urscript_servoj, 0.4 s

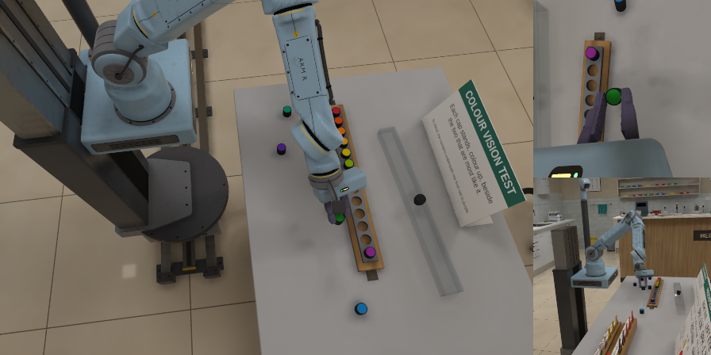R joints 4 49 -50 107 -108 -14 -18, 483 -420 85, 16 -59 -79, -97 -26 0, 21. Torso joints 524. Base. Camera 320 -659 837, 4 42 -91, 99 -13 -2
servoj([0.0712, 0.8635, -0.8772, 1.8679, -1.8865, -0.2375, -0.3193])
rq_move(179)
set_torso([0.524])
set_base([0.000, 0.000, 0.0000])

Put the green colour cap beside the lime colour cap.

servoj([-0.1258, 0.8503, -0.8758, 1.9294, -1.8849, -0.1907, -0.3033])
rq_move(255)
